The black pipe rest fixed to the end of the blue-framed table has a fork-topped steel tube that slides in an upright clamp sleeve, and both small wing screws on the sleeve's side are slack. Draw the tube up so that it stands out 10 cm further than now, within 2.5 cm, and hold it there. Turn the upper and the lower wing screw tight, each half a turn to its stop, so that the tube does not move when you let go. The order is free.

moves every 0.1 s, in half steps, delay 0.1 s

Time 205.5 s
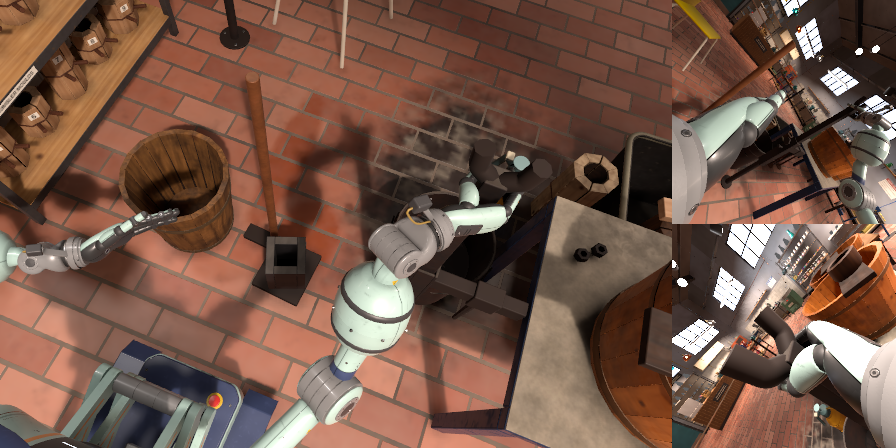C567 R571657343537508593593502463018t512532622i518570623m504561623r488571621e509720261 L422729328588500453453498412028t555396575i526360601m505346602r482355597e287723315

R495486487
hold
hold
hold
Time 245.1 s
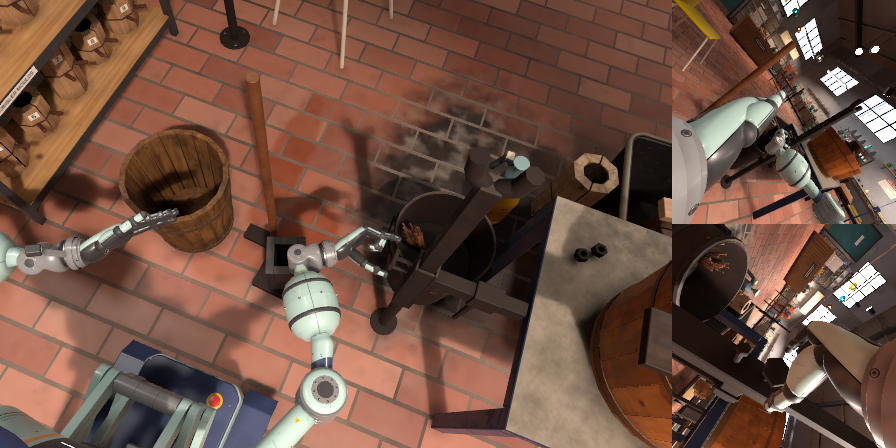C567 R548768346593496463537502593054t515499625i515593626m506543574r490540566e506750261 L421729328588500453453498412028t555396575i526360601m505346602r482355597e287724315

R509498492t500509500i500496500
Rt500503500i500496500
R501498497t500503500i500497500
Rt500501500i500497500
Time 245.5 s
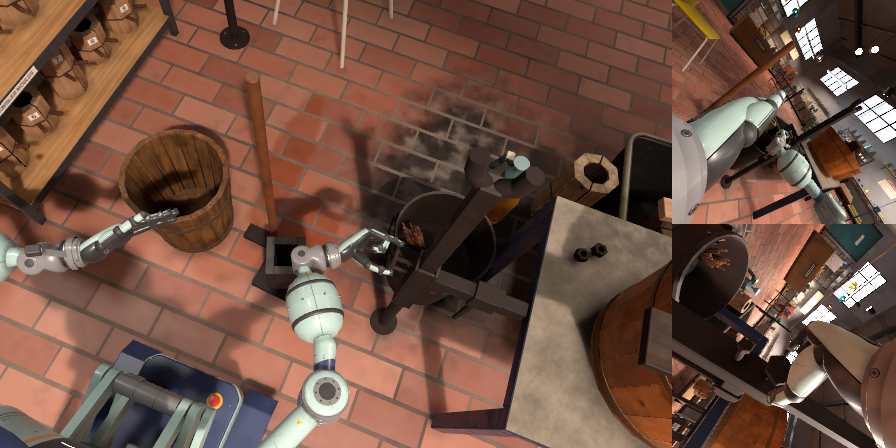C567 R550768345593496463537502593042t515508625i515586626m506543574r490540566e507749260 L421729328588500453453498412028t555396575i526360601m505346602r482355597e287723315

Rt500514499i501486499m500500498r500500498
Rt500500499i500499500m500501500r501500500
Rt500505500i500495500r501500500
Rt499497500i499502500m500500501r500500501
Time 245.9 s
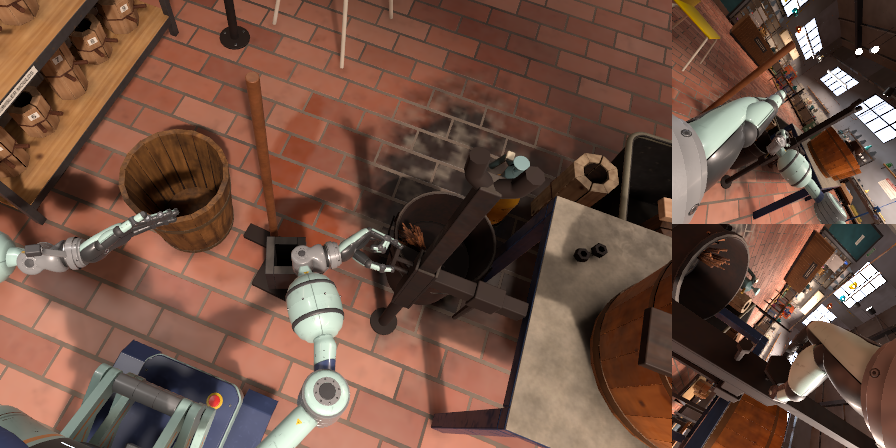C567 R550768345593496463537502593032t515514624i516579625m506544573r490540565e507749260 L421729328588500453453498412028t555396575i526360601m505346602r482355597e287724315

Rt500503500
Rt500504500
Rt500505500
Rt500505500
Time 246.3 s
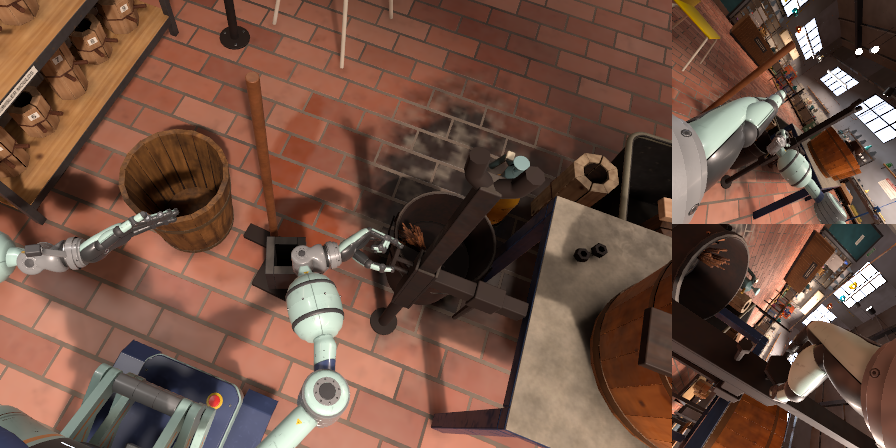C567 R550768345593496463537502593030t515516624i515579625m506544574r490540566e507749260 L421729328588500453453498412028t555396575i526360601m505346602r482355597e287723315

Rt500504500
Rt500504500
Rt500502500i500496500
Rt501512498i502487499m500500498r500500498
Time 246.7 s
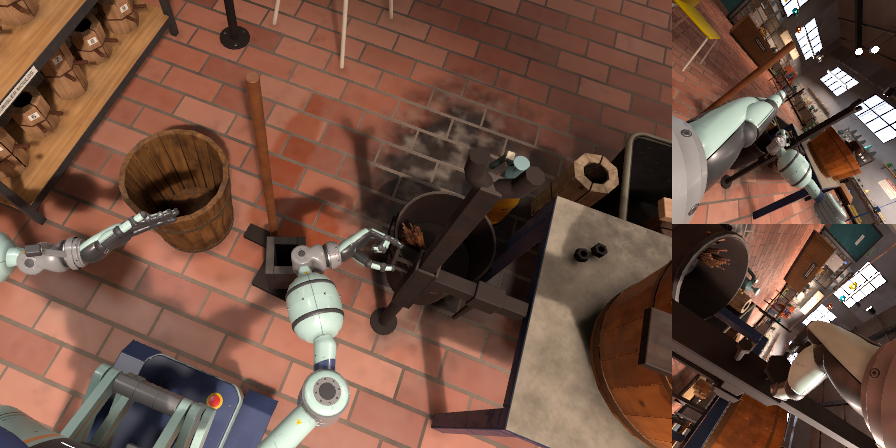C567 R550768345593496463537502593027t515520625i515579625m506544574r490540566e507749260 L421729328588500453453498412028t555396575i526360601m505346602r482355597e287723315

Rt502523494i503476495m500500497r500500497
Rt503531490i504470491m500500497
Ri503472492m500500497r500500497
R498498496506500499500t503532490i503469491m500500497r500500497
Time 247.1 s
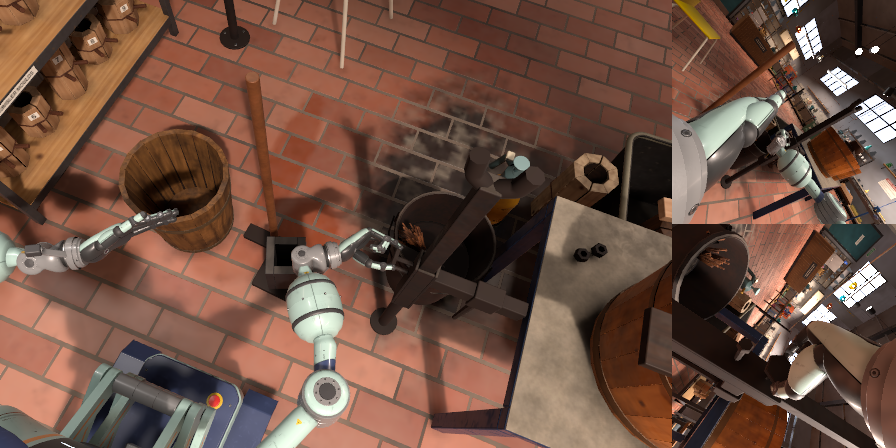C567 R550767345593496463537502593023t515522624i516575625m506544571r490540563e507749260 L421729328588500453453498412028t555396575i526360601m505346602r482355597e287723315

R498498496514500498500m500500497
R499498498520500496500m500500497r500500497
R499496498522500495500m500500497
R498496496518500497500i504470491m500500497r500501497
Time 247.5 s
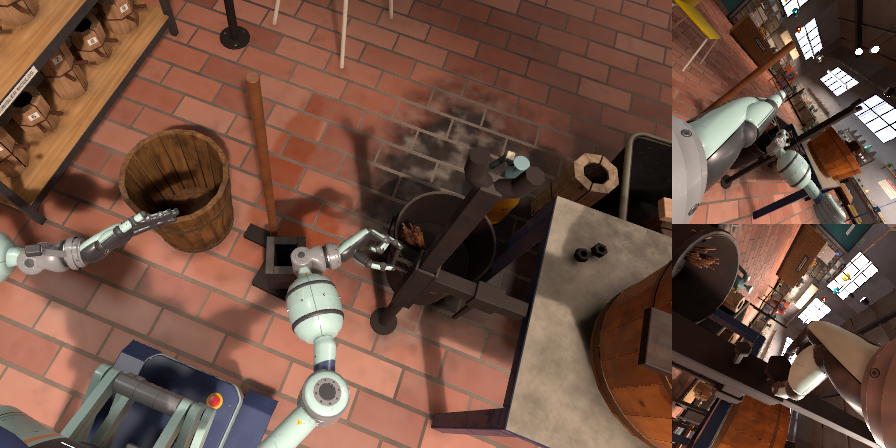C567 R550768345593499463537492592023t514521624i515575625m506544567r490540560e507750259 L421729328588500453453498412028t555396575i526360601m505346602r482355597e287724315

hold
Rm500500497r500501498
hold
hold
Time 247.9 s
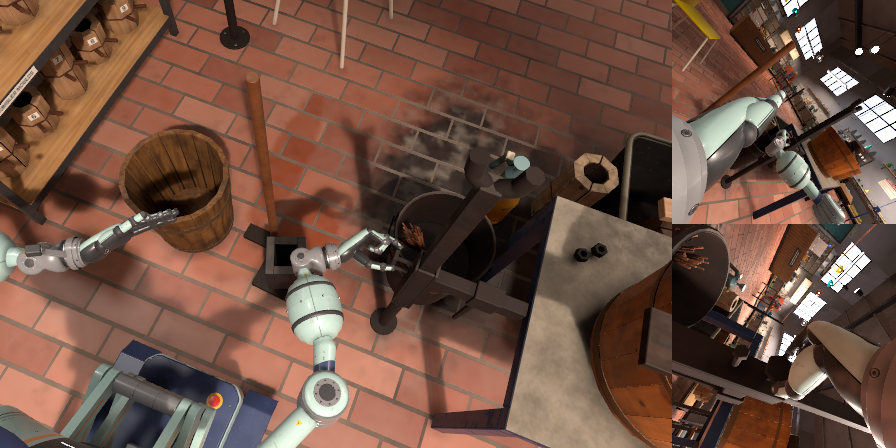C567 R550768345593500463537486592023t514522624i515575625m506544564r490541557e507750259 L421729328588500453453498412028t555396575i526360601m505346602r482355597e287723315

Rt502517496i501484497
Rt501500500i500499500m500500501r500500501
Rt500499500i500501500
hold
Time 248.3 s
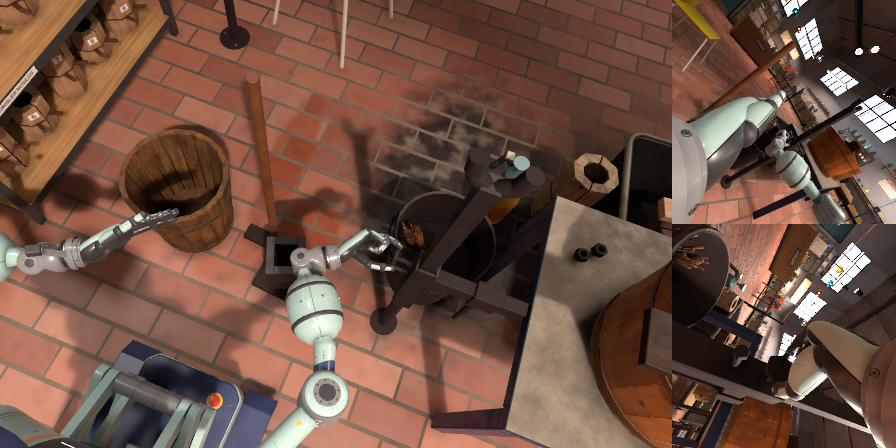C567 R550768345593500463537486592025t514520624i515576625m506544563r490541557e507750259 L421729328588500453453498412028t555396575i526360601m505346602r482355597e287723315

Rt500500499i500501500m500500501
Rt500499500
Rt500495500i500504500m500500501
Rt501489500i500509500m500500505r500499504
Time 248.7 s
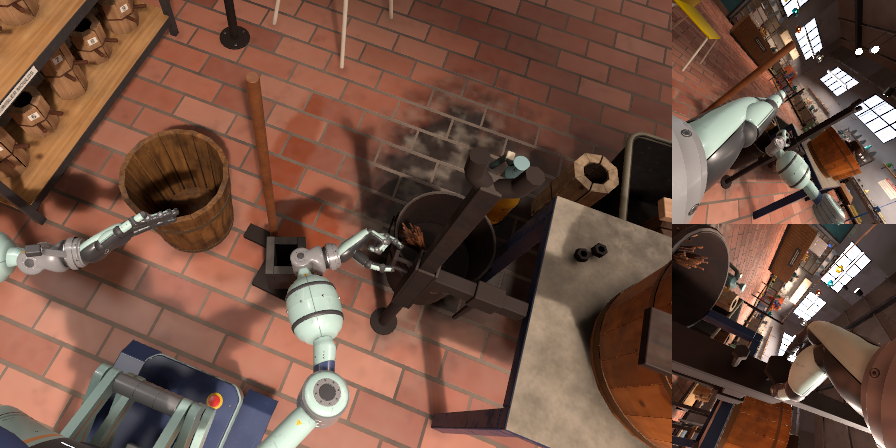C567 R550768345593500463537486592027t514518624i515578625m506544565r490541558e507750259 L421729328588500453453498412028t555396575i526360601m505346602r482355597e287723315

Rt501488500i500511500m500500506r500499506
Rt501489500i500511500m500500506
Rt500490500i500510500m500500505r500500505
Rt500490500i500510500
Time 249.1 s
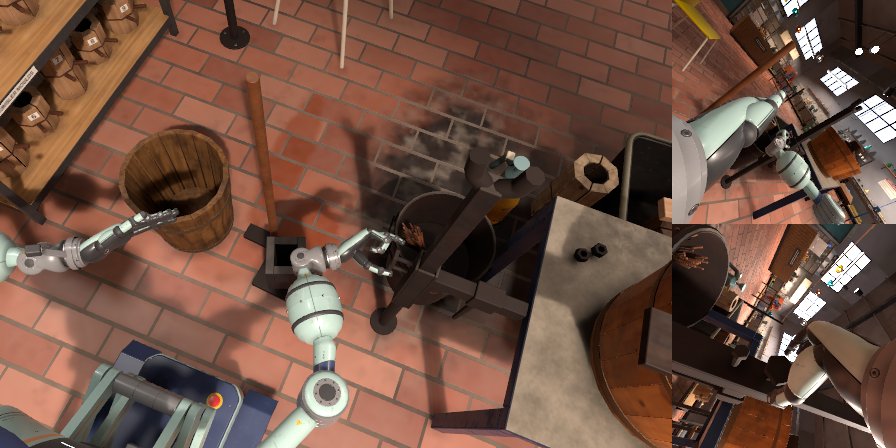C567 R550768345593500463537486592046t515506624i515591626m506543571r490540563e507750259 L421729328588500453453498412028t555396575i526360601m505346602r482355597e287723315

Ri500506500
Ri500502500m500500501
R496498500i500498500m500500501
R488498503
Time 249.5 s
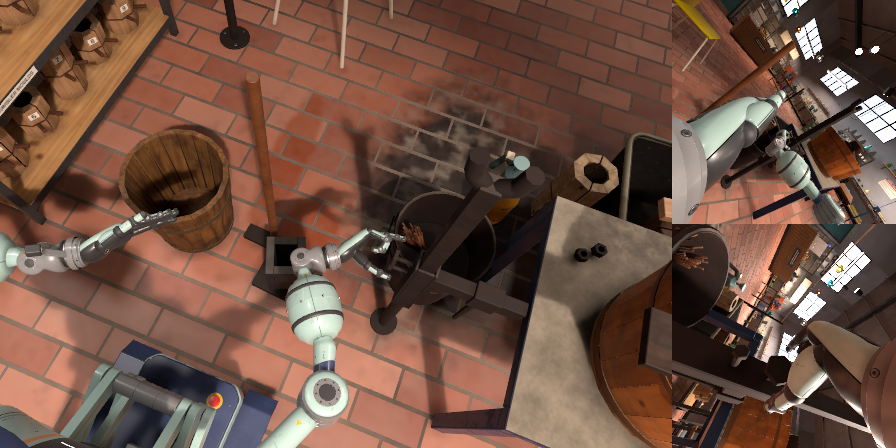C567 R550768345593500463537486592059t515497624i515598626m506543574r490540566e507750259 L421729328588500453453498412028t555396575i526360601m505346602r482355597e287723315

R476496506
R467492510
R461484515503498501500
R460472519508496503500
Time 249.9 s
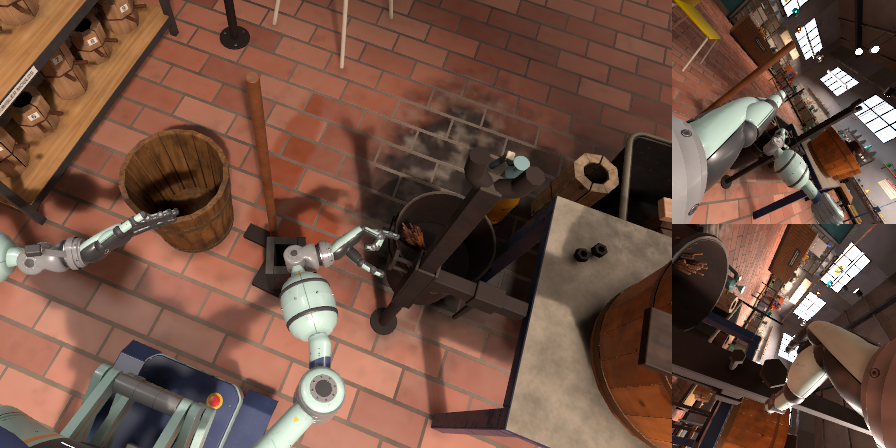C567 R545767347593500463537486592058t515497624i515596626m506543574r490540566e505751261 L421729328588500453453498412028t555396575i526360601m505346602r482355597e287723315

R454458524513494505500
R441442529521490508500e478478529
R430430534526486511500
R428422530529486512500
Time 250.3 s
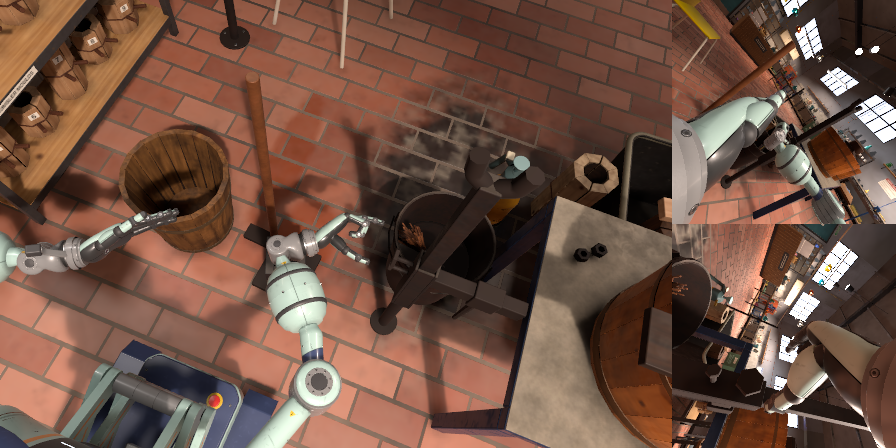C567 R535758353595509469532477592058t515497624i515596626m506543574r490540566e503748265 L421729328588500453453498412028t555396575i526360601m505346602r482355597e287724315

R428422526529486512500
R431418523529486512500
R433414517530486514500
R436412512532486515500
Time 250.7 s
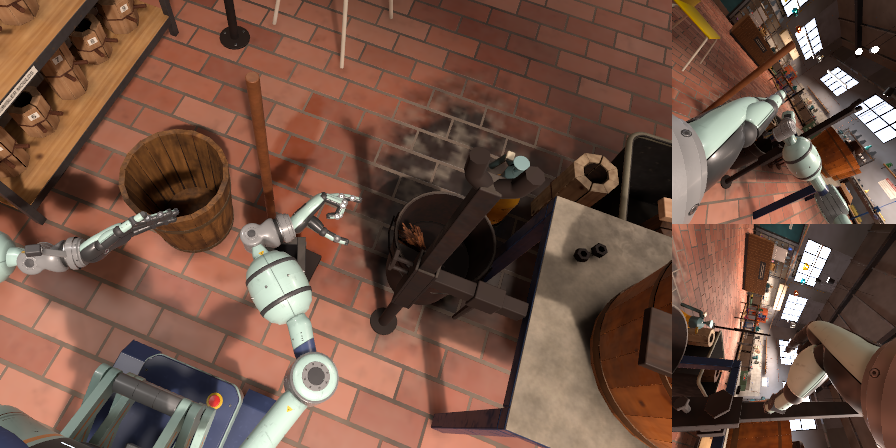C567 R520742359596523483525461588058t515497624i515596626m506543574r490540566e501742268 L421729328588500453453498412028t555396575i526360601m505346602r482355597e287724315

R440412506532488515500e484472518
R446412501532488515500
R450412495532488515500
R453414492532488515500
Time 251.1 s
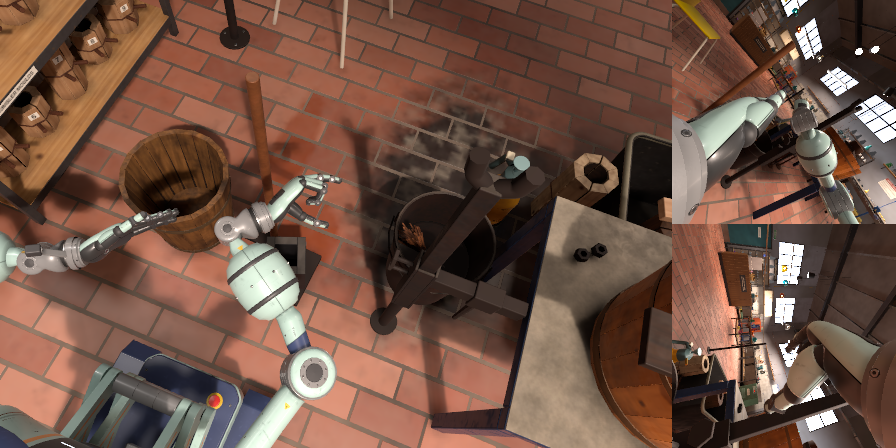C567 R508725360593536499523444580058t515497624i515596626m506543574r490540566e499736270 L421729328588500453453498412028t555396575i526360601m505346602r482355597e287724315

R460416487533490516500
R465418484533490516500
R471420482533490516500e495482504
R475424478533492516500e497478503
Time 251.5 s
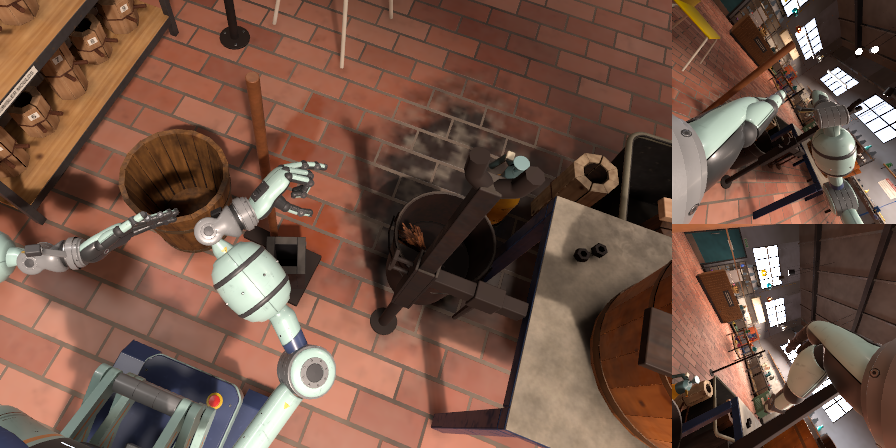C567 R499708358588545516524430567058t515497624i515596626m506543574r490540566e499732271 L421729328588500453453498412028t555396575i526360601m505346602r482355597e287724315

R483426475532492519500e498484501
R488430472532492519500
R493432473532494519500
R496436471532494519500
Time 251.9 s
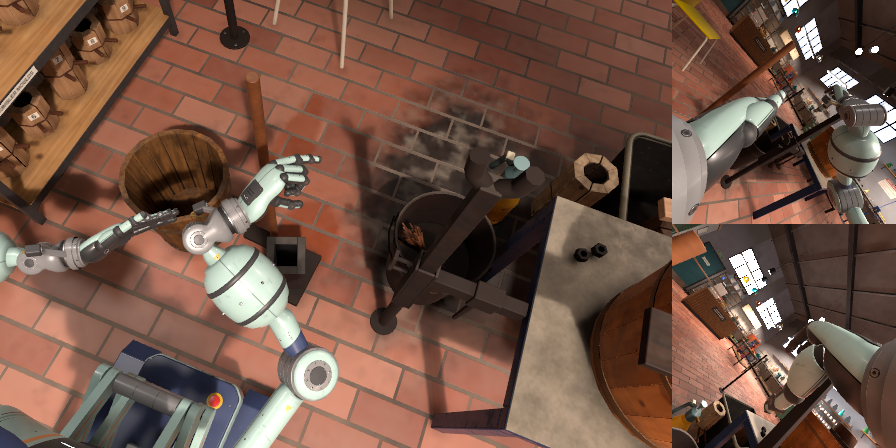C567 R496693354579552533531420551058t515497624i515596626m506543574r490540566e499727271 L421729328588500453453498412028t555396575i526360601m505346602r482355597e287723315

R502438469532494519500
R507442466532494519500
R513448469533496521500
R517450469531496522500e509498492
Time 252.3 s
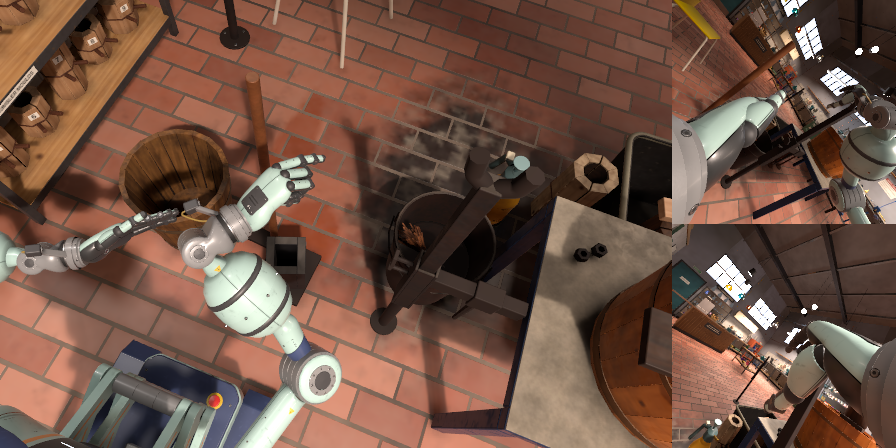C567 R496681348569553548541416534058t515497624i515596626m506543574r490540566e500726270 L421729328588500453453498412028t555396575i526360601m505346602r482355597e287723315

R522454469531498522500
R525456466531498522500
R528462469531498522500
R534464468531498522500
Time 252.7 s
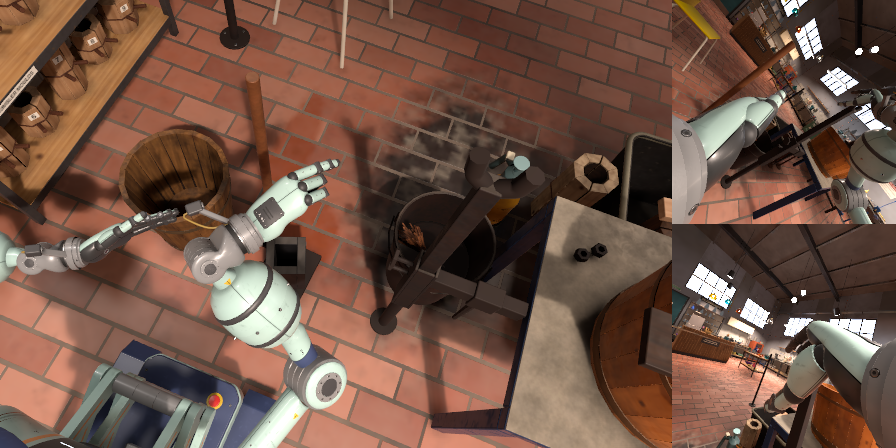C567 R501672343559552562554418517058t515497624i515596626m506543574r490540566e503725268 L421729328588500453453498412028t555396575i526360601m505346602r482355597e287723315

R539468468531498522500
R543470469530500524500
R546474470530500524500
R548480471530500524500e512516488
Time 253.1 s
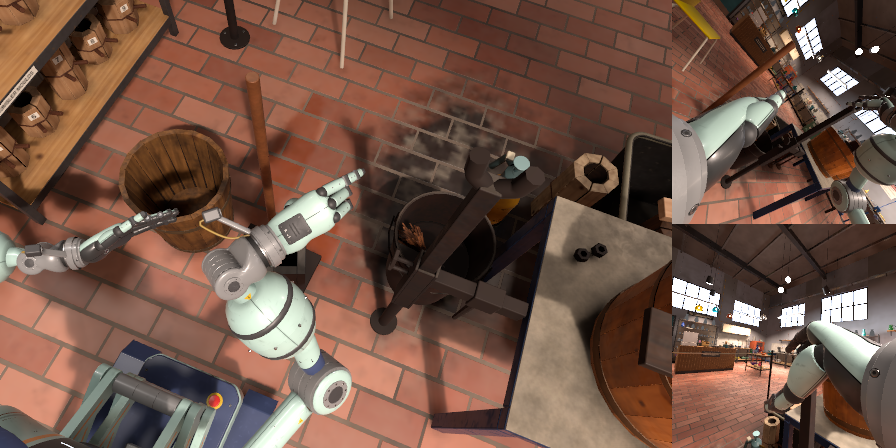C567 R509666337549547573568427501058t515497624i515596626m506543574r490540566e505727266 L421729328588500453453498412028t555396575i526360601m505346602r482355597e287723315

R553484471529502522500
R556486472530502524500
R558488473530502524500
R563494473528502525500
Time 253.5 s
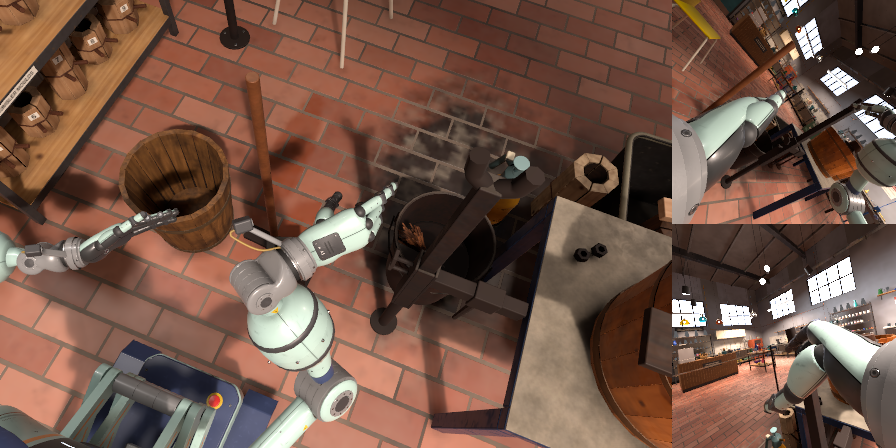C567 R520662332542539582580441487058t515497624i515596626m506543574r490540566e508729263 L421729328588500453453498412028t555396575i526360601m505346602r482355597e287724315

R566496472528504525500
R566500472530504524500e510524487
R569504473530506524500
R573508471528506525500
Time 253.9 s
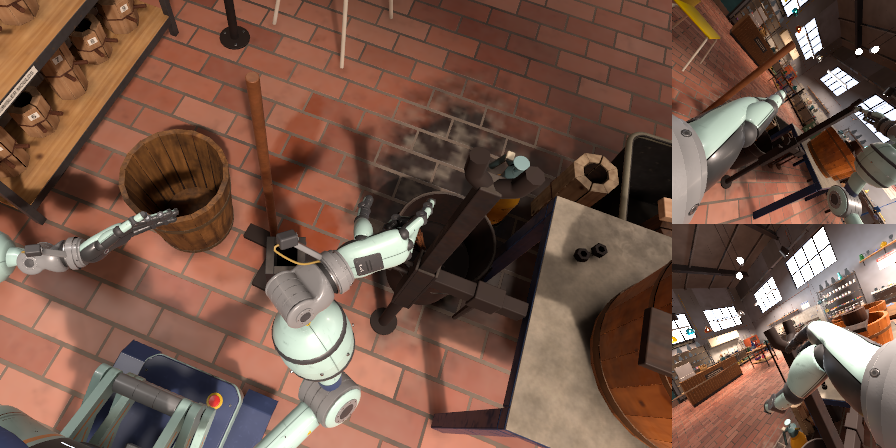C567 R534661328537528589589461476058t515497624i515596626m506543574r490540566e510733261 L421729328588500453453498412028t555396575i526360601m505346602r482355597e287723315

R573512473528506525500
R575514472528506525500
R573518473527506523500
R569518473525506522500e504524490
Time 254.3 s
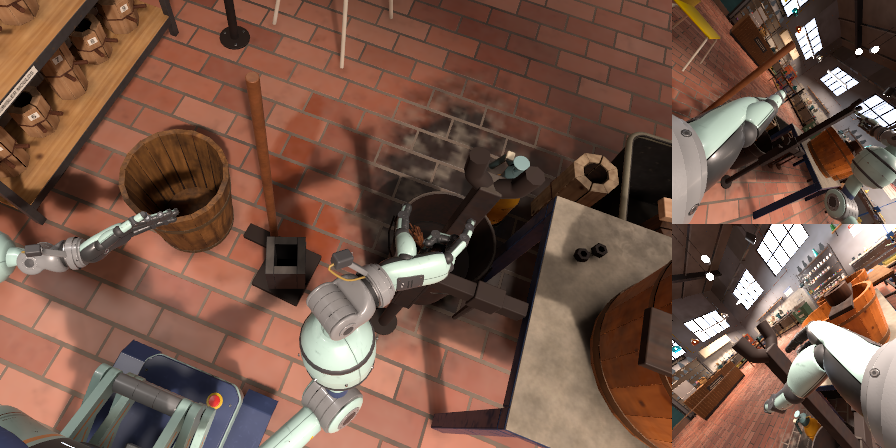C567 R550664323536517592593484467058t515497624i515596626m506543574r490540566e511738258 L421729328588500453453498412028t555396575i526360601m505346602r482355597e287723315

R558516478520506517500e504520490
R542512482516506513500
R524508490509504507500
R508502494
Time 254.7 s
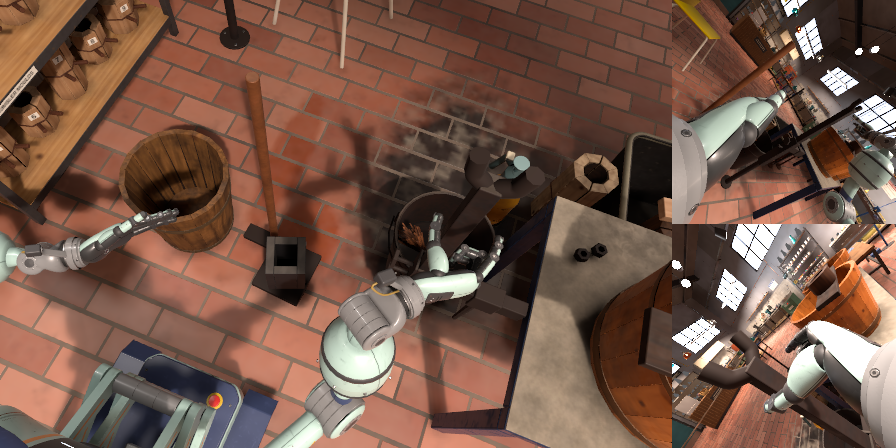C567 R561667319537509592593499463058t515497624i515596626m506543574r490540566e513741256 L421729328588500453453498412028t555396575i526360601m505346602r482355597e287723315

hold
R498496496500500500500
hold
Rm500500501
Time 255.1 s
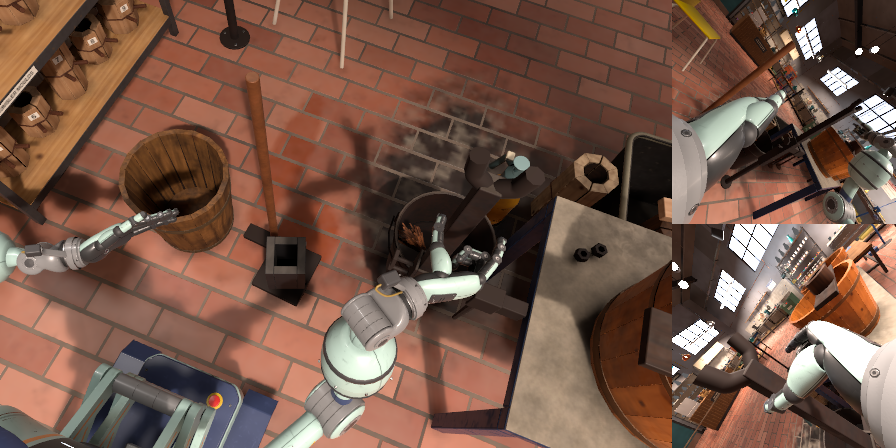C567 R562667319537509592593500462058t515497624i515596626m506543574r490540566e513741256 L421729328588500453453498412028t555396575i526360601m505346602r482355597e287723315

Rt500498500i502503500m500501512r500499505
Rt500495500i504506500m499512533r499500525
Rt500492499i505508499m498541547r498526550
Rt500493499i504506499m498555539r498554551
